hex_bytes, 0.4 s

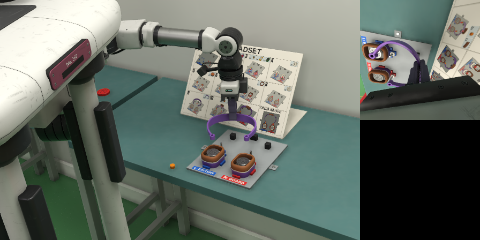R 79 726 1278, 0 100 0, 20 1 98, 4. Base. Camera 1546, -5 49 87, 99 10 0

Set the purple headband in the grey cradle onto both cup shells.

5B97B688480B7FEC4BFFF800800800
